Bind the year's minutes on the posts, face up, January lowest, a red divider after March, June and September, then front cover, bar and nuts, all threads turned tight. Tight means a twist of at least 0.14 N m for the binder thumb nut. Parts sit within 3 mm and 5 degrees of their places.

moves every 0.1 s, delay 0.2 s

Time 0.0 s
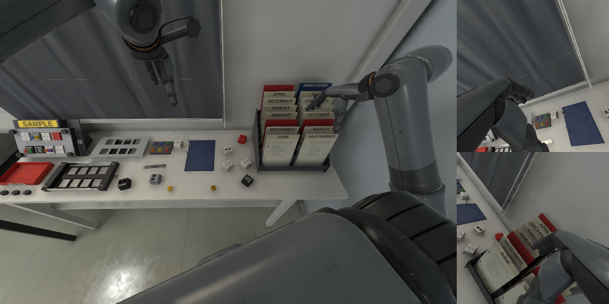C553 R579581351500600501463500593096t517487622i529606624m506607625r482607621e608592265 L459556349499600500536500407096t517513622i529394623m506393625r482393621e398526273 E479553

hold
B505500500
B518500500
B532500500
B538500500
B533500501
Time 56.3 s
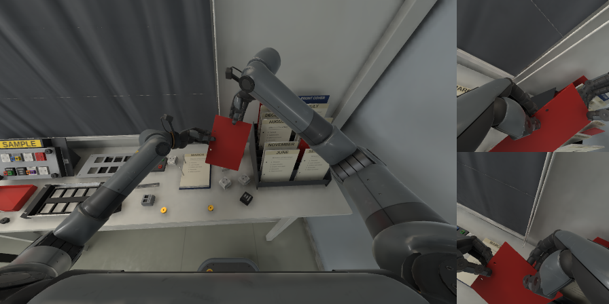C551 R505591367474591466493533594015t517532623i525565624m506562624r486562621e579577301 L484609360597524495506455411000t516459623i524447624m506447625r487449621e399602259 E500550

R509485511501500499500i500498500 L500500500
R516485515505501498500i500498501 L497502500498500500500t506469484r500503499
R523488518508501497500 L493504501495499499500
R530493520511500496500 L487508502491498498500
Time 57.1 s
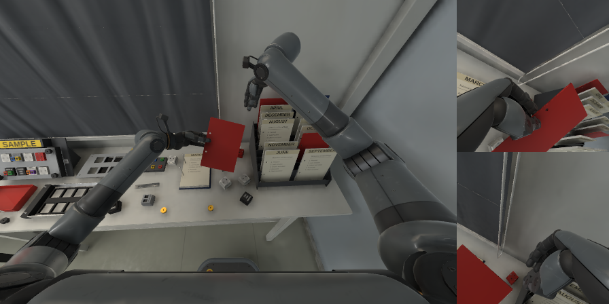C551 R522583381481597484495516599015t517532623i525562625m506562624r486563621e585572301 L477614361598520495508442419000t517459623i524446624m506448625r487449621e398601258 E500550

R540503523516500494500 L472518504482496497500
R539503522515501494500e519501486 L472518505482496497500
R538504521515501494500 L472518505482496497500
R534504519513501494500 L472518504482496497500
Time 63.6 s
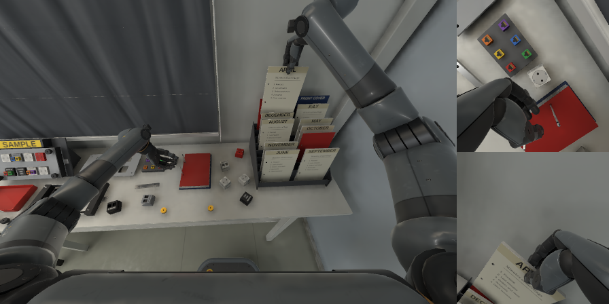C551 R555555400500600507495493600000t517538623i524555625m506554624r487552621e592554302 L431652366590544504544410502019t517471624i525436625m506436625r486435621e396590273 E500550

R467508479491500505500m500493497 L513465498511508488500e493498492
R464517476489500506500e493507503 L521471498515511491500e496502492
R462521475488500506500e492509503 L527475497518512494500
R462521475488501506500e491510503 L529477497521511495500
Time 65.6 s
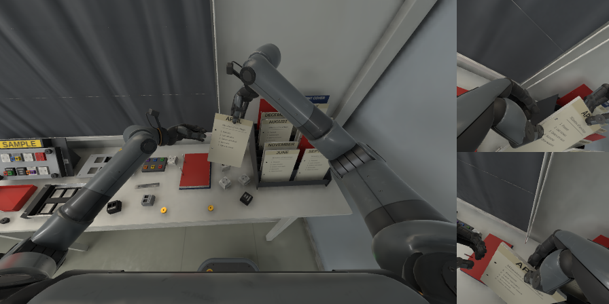C551 R506590367474587459492541591000t517538623i524555625m506553624r487551620e578575303 L474603359597525499510456411019t517471624i525436625m506436625r486435621e394599255 E500550

L516507503500504497500
L519507501500503498500t500497500i500502500m500503500r500502500
L519505499t500495500i500505500m500505500r500504500
L516503498t500495500m500505500r500504500
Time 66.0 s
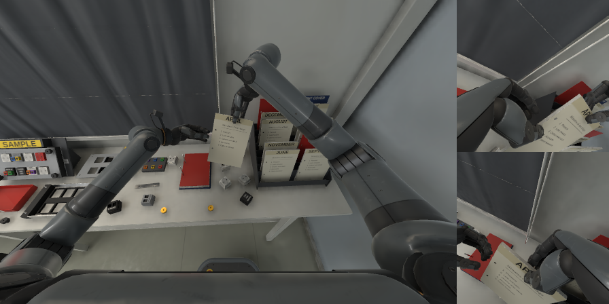C551 R506590367474587458492541591000t517538623i524555625m506553624r487551620e578574303 L478605360597523495505456410019t517471624i525436625m506436625r486435621e396600258 E500550

L509501498t500495500i500505500m500506500r500504500
Lt500496500i500505500m500506500r500504500
L500500500500500499500t500496500i500505500m500506500r500504500
Rt503525489i499485493m500496498r500498499 Li499505500m500503500r500504500
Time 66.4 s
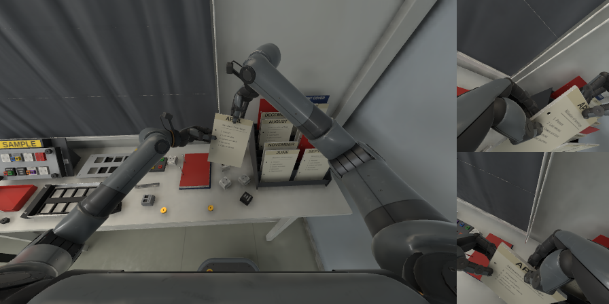C551 R506590367474587458492541591000t517538623i524555625m506553624r487551620e578574303 L485607360597522493504456410008t517466624i525441625m506441625r486439621e399602259 E500550

Rt501509497i500495498m500499499r500499500 Lt500495499i500503499m500503499r501506500
Rt500499500i500501500m500501500r500501500 Lt502482493i499509496m500506497r501507500
Rt500499500i500501500m500501500r500501500 Lt504470486i499514493m500509495r500505499
Rt500499500i500502500m500502500r500502500 Lt505467483i499516492m500510494r500506498
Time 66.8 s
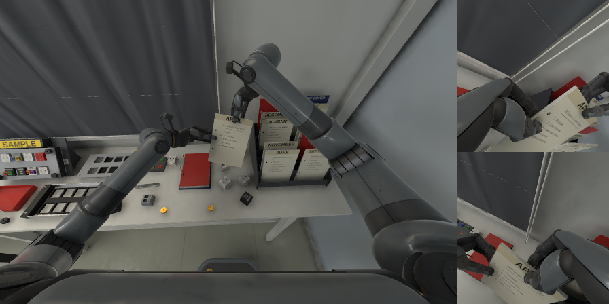C551 R506590367474587458492541591001t517537623i524555625m506554624r487552620e578574303 L485607360598521493504456410003t517464624i524445625m506445626r487445621e399602259 E500550

Rt500498500i500502500m500502500r500503500 Lt505468484i499517492m500511494r501507497
Rt500495500i501505500m500506500r499507500
Ri501506499m500507500r499508500
Rm500506500r499506501
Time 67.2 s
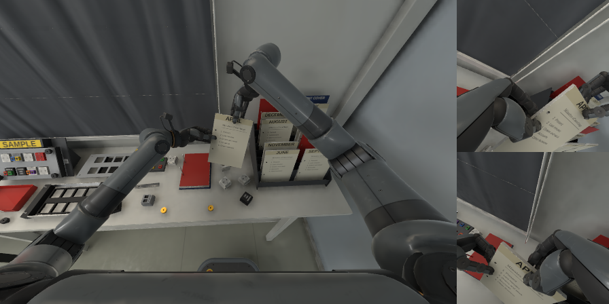C551 R506590367474587458492541591006t517535624i525558625m506556624r487554620e578574303 L485607360597521493503456410000t516462623i524446624m506446625r487446622e399602259 E500550

Rt500499500m500502500
Rr500502501
R501497501r500501500
R503493503i500499500
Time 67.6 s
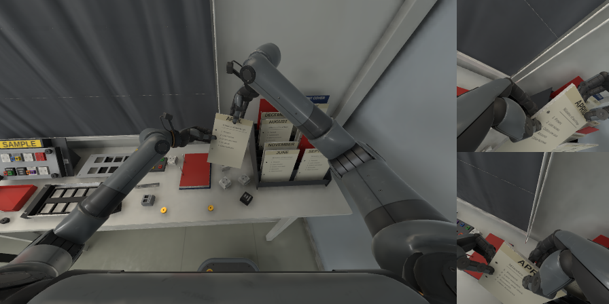C551 R506590367474587458492541591017t517531623i525565624m506563624r486562621e578574303 L485607360597521493504456410000t517462623i524446624m506446625r487448621e399602259 E500550

R506487506501500500500i500498500
R510484509502500500500
R520485510503499500500i500498500 L497501500498500500500
R530489510505498500500 L494504500495499499500
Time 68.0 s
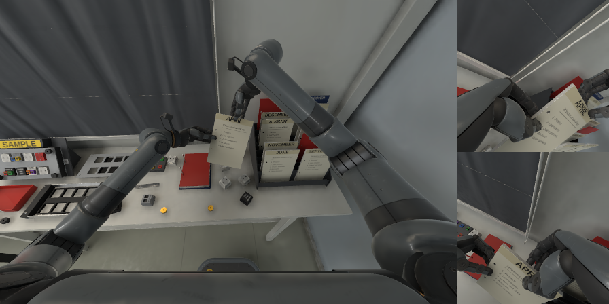C551 R507587369474587458492541591017t517530624i525565624m506563624r486563621e578573304 L485607360597521493504456410000t517462623i524446624m506447625r487448621e399602259 E500550

R539494509508498500500 L488508501492498498500t505468484i498518491m500509496r500503499
R545500508509498500500 L483512502488498497500
R548503507510498500500e532504481 L478514503485497496500
R549505508510498500500 L475515504484496496500
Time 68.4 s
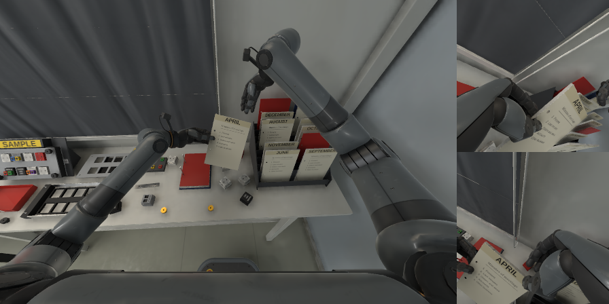C551 R519582373475590465490534594016t517530624i525563624m506563624r486563621e584571302 L482609360598520493504450413000t517462623i524446624m506447624r487449620e399601259 E500550

R550505508511499499500 L474517503483497496500
R550505507511500498500 L474517503483497496500
R549506506511500498500 L474518503482497496500
R548506506511501497500 L473517504482496496500
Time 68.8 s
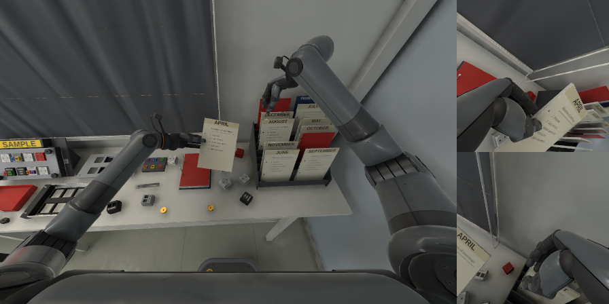C551 R540584377476595478488519597016t517530624i525563624m506563624r486563621e597573293 L472615361599513494505431428000t517462623i524446624m506447625r487449621e397600259 E500550

R549506507511502496500 L474517504483496496500
R549507507511502495500 L474517503483497496500
R549508507511502495500 L474517503483497496500
R548508507511503495500 L475516503483496496500
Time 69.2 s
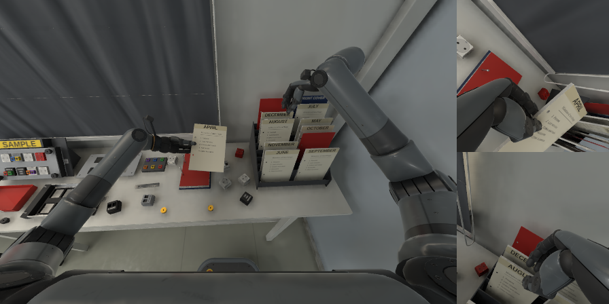C551 R561587381480598495489503599016t517530624i525563624m506563624r486563621e607575282 L460623363600506498504414449000t517462623i524446624m506447625r487449621e395598261 E500550

R548509507512504494500 L475517503483496496500
R548509506512504493500 L475517503483497496500
R542508505510503493500 L477518503484497496500
R535507505509503494500 L480520503486497497500
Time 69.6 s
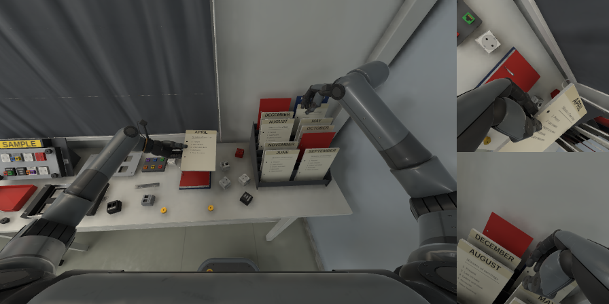C551 R583590385488599512493487599016t517530624i525563624m506563624r486563621e613577272 L449630365600499503500404473000t517462623i524446624m506447625r487449621e396596265 E500550

R525505504506502496500 L486522502490498498500
R516503502504501497500 L491523501494499498500
R508501501502501498500 L496523500497500499500
L499521500
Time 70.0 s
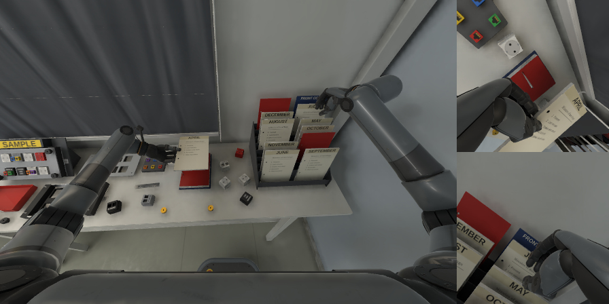C551 R599593387497597525495475597016t517530624i525563624m506563624r486563621e615579266 L440639366600496507496400493000t517462623i524446624m506447625r487449621e398595271 E500550

L500516499
R499500499 L500509500
L500505500
hold
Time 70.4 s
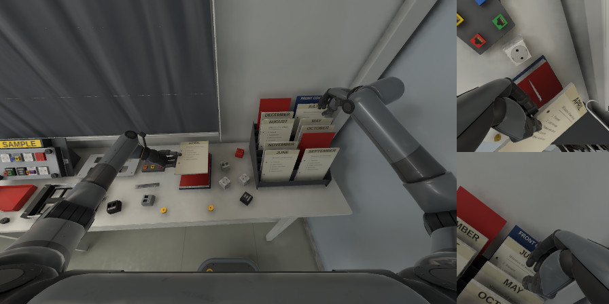C551 R601594388499596527495473596016t517530624i525563624m506563624r486563621e615579266 L439648366600495507495400496000t517462623i524446624m506447625r487449621e403596275 E500550

hold
Li499518492r500504498
hold
hold
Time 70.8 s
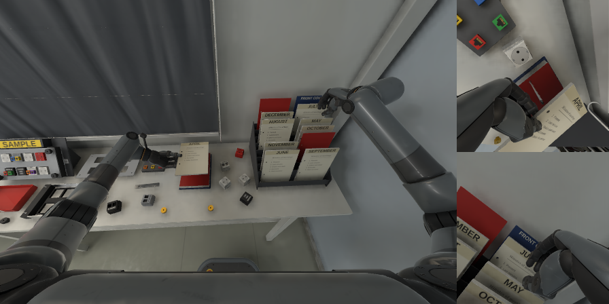C551 R601594388499596527495473596016t517530624i525563624m506563624r486563621e616579265 L439649366600495508496400495000t517462623i524446624m506447625r487449621e403596275 E500550

R500501500 L500500500501500500500
R500503501 L500502500502501500500
R500505501 L500504499503501499500
R500505501501500500500 L499505500503501499500
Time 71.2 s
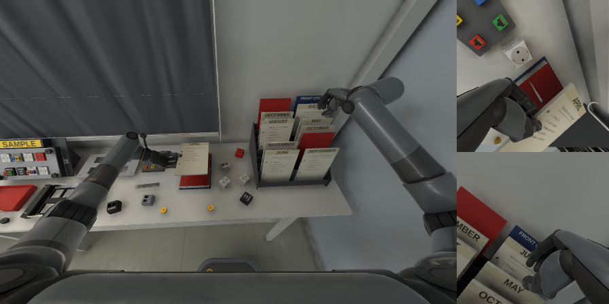C551 R601594388499596527495473596016t517530624i525563624m506563624r486563621e615579266 L439649366600495508496400495000t517462623i524445624m506447625r487449620e403596275 E500550

R500505501 L499505500503501500500
R500505501 L499504500503501500500
R499505501 L500505499502501500500
R499505501 L500504500
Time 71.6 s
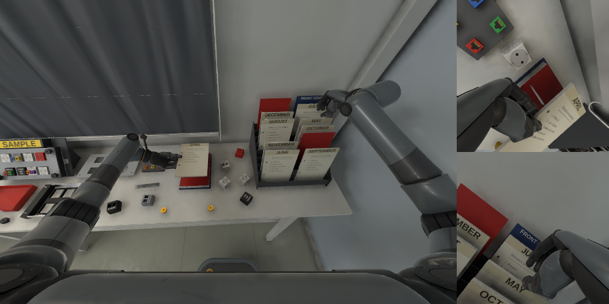C551 R601596388499596528495472596016t517530624i525563624m506563624r486563621e615580265 L439651366600495506495401491000t517462623i524445624m506447625r487449620e404596276 E500550

R500505501 L500505500
R500505500 L500505500
R500506500 L500505500
R500505501 L500504500
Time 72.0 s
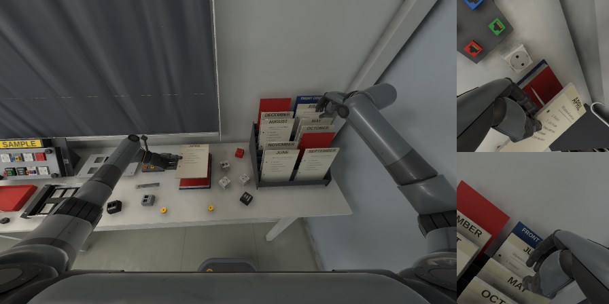C551 R600598389499596528495472596016t517530624i525563624m506563624r486563621e614581266 L439654366600495504495401489000t517462623i524445624m506447625r487449620e406596277 E500550

R500504501 L500503499
hold
hold
Lt504468484m500507496
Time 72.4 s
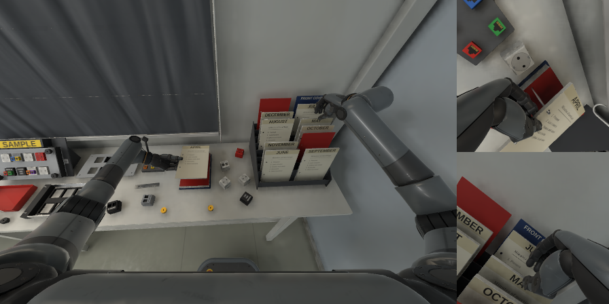C551 R600600389499596528496472596016t517530624i525563624m506563624r486563621e614582266 L439655366600495505495401489000t518462623i524445625m506447624r487450620e407596278 E500550

hold
hold
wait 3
R500504499 L500502500500500502500
R500509499 L500505500500500505500t502475489i499514494m500505498r500502499
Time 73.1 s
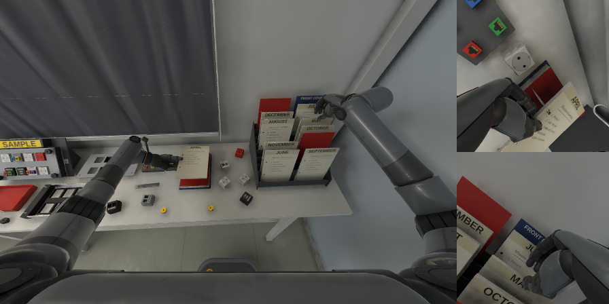C551 R600601389499596528495472596016t517530624i525563624m506563624r486563621e614582266 L439656366600495505496401489000t518462623i524445625m506447624r487450620e407596278 E500550

R500514498 L500507500500500506500t501491497i500505498m500502499r500501500
R500516498500499500500 L500507500500500507500t500501500i500500499m500499500r500498501
R500513498497499500500 L500503500499500506500t500501500i500498500m500499500r500498500
R501507497493500500500t500503500i500498500m500498500r500498500 L499500499499500506500t500500499i500497500m500498500r500497500
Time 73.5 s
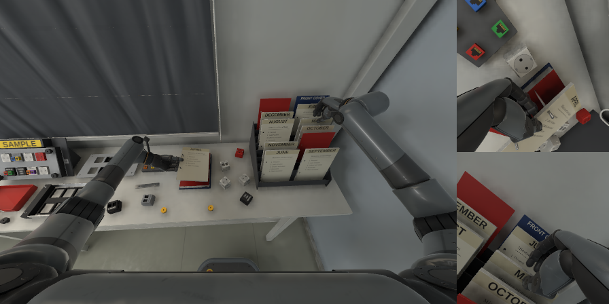C551 R600605389499596528495472596016t517530624i525563624m506563624r486563621e614583265 L439658366600502505503401490002t518464624i524446624m506447624r487450620e406597278 E500550

R501502498489500499500t500505500i500496500m500496500r500495500 L496499500497499511500t500500499i500497500m500497500r500497500
R500501498486500499500i500496500 L494498500494499517500t500504499i500495500m500493500r499493500
R499499499488500500500t500504500i500495500m500496500r500495500 L493498499493499521500t500504499i500495500m500493500r499491500
R499499499490500500500t500504500i500495500m500496500r500495500 L494499499493499523500t499503500r499492501e488487501
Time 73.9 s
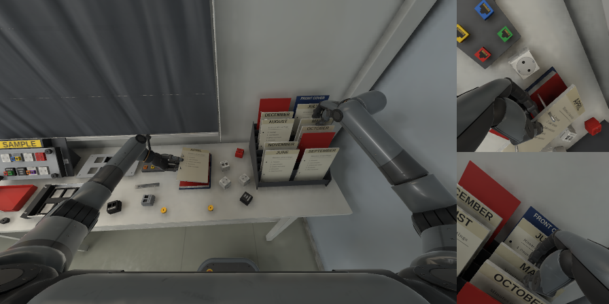C551 R601608388499599516494484599010t517534624i525560625m506560624r486560621e613582267 L437659366598517505517402493008t518467624i524442624m506444624r487447620e404596275 E500550

Rt500504500i500495500m500496500r500499500 L497501500495499523500
Rt500499500i500499500m500496500 L498504500497499522500m500499500
Rt500502499i500498499m500501500r500499499 L499508499498500520500t500497500r500499500
Rt501514495i499492497m500498498r500498499 L500510500499500517500t500496500
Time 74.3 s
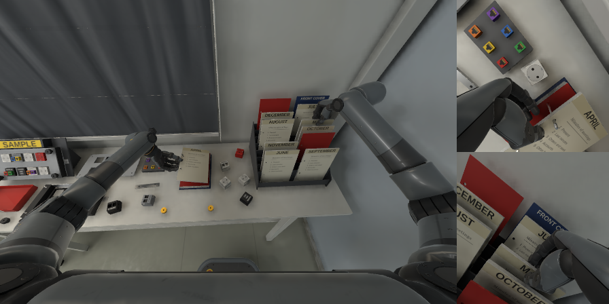C551 R601608387499600504495496600004t517536624i524556625m506556625r487557621e612578273 L435660366587549504549413502020t516474624i525438624m506438624r486438621e399592275 E500550

R500496500499500500500t503527489i499486494m500494497r500497499 L501511501500500510500
R500489500t505533484i498481492m500491496r500496498 L500511500
R499478501499500500500r500495498 L497504499500500498500
R499468502498500500500t505530485i498480491m500491495 L495495499500500495500
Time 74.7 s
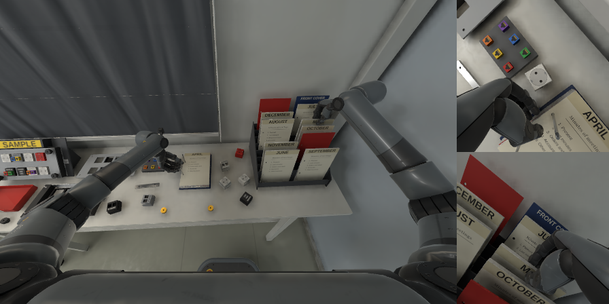C551 R601607386499600503495497600001t516538623i524555625m506556624r487556621e612578273 L434665366575566503566425503015t517469624i525438624m506438624r486437621e400591277 E500550

R499458503498500499500i498479490m500490495 L492487499501500489500
R499453503t505529486e501478513 L492483499501500483500
R499449503500500500500e501476512 L494483500501500481500
R500447503 L496485500501500483500t500502500i500498501m500498501r500498500
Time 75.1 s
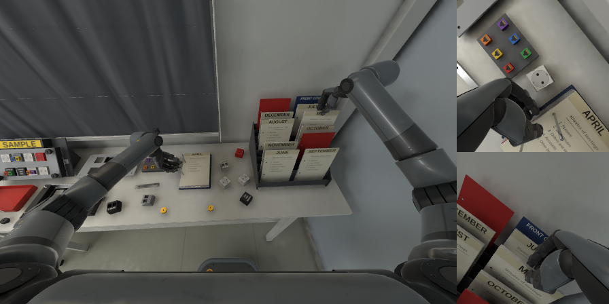C551 R600593387500600501495499600000t516540623i524556625m506556624r487556620e612573277 L432662365583556504556417502015t517469624i525438624m506438624r486437621e399591276 E500550

R500446504501500500500 L498486500501500488500
R500446504 L499484500500500493500i500498500m500498500
R498449503501500501500 L499475499500501494500
R495453501 L499466499501501492500
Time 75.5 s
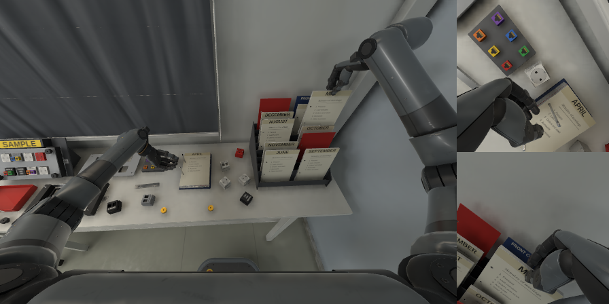C551 R601570389500600502495498600000t516540623i524556625m506556624r487555620e612562283 L431654366593537504537407502018t516471624i525436625m506436625r486436621e397591274 E500550

R486464498500500501500 L502461499504504491500
R476477496498500502500 L507461499508507491500e491492495
R466492494496500503500 L515467498512510492500
R458504491494500503500 L522473498516512493500
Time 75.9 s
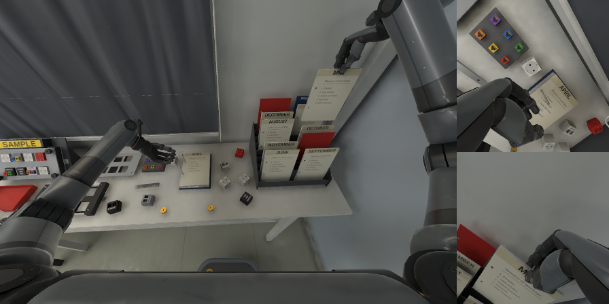C551 R596552389498600502495498600000t516540623i524556625m506556624r487555620e608554289 L432639365597526502526404496019t516471624i525435624m506435624r486435621e394588273 E500550

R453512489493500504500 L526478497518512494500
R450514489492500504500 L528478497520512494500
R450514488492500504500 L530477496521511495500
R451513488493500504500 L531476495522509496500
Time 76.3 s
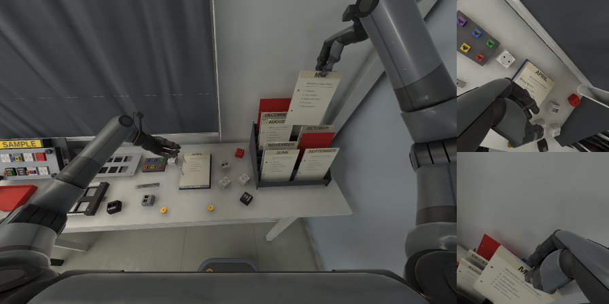C551 R577555385493600493495507600000t516539623i524556625m506556624r487555620e605555292 L442628364598518490514406470019t516471624i525435624m506435624r486435621e392589270 E500550

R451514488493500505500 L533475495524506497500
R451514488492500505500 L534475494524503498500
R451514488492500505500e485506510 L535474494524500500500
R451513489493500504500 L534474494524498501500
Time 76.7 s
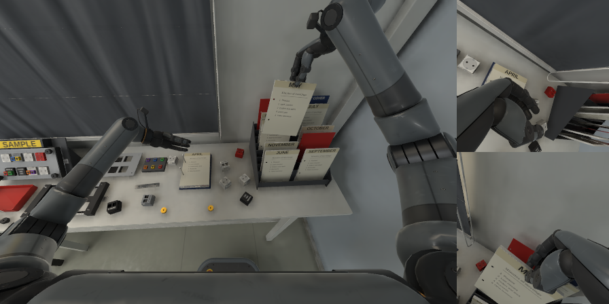C551 R556561380487597482494517598000t516539623i524556625m506555624r487555620e599559296 L456617362597518484504421438019t516471624i525435624m506435624r486435621e393593265 E500550

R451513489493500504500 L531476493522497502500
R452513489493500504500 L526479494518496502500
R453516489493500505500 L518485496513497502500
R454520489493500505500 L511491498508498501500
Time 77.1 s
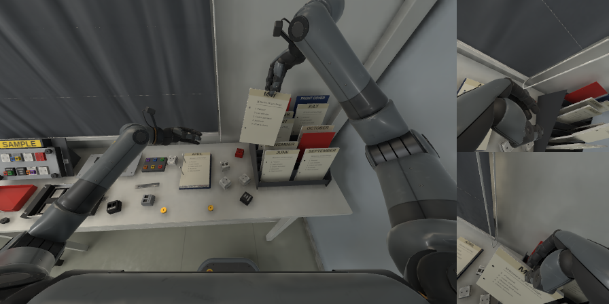C551 R534567374481594472493528596000t516539623i524556625m506555624r487555620e592562301 L470607360597524493508447416019t516471624i525435624m506435624r486435621e393597258 E500550

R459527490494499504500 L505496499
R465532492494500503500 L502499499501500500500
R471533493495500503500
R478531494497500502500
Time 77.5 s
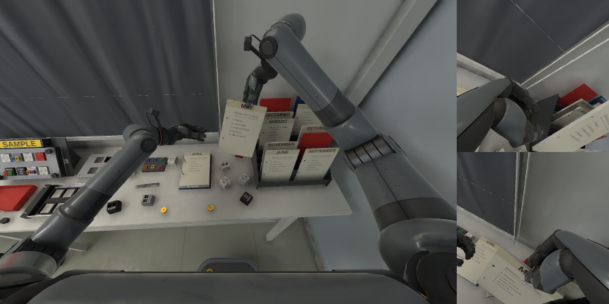C551 R515577369476589463491536593000t516539623i524556625m506555624r487555620e583567304 L474603359597526499510456411019t516471624i525435624m506435624r486435621e394599256 E500550

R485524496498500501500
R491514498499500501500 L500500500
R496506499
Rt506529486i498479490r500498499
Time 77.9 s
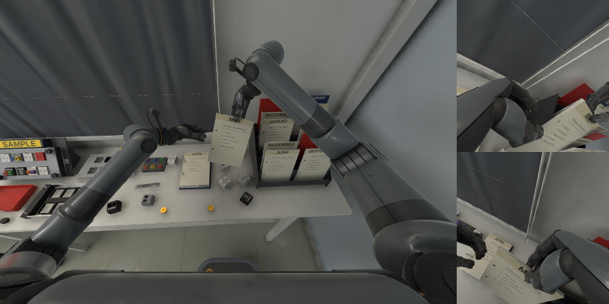C551 R506589367474587458490540591000t516539623i524556625m506555624r487555620e579574303 L475603359596526498510456411019t516471624i525435624m506435624r486435621e394599255 E500550

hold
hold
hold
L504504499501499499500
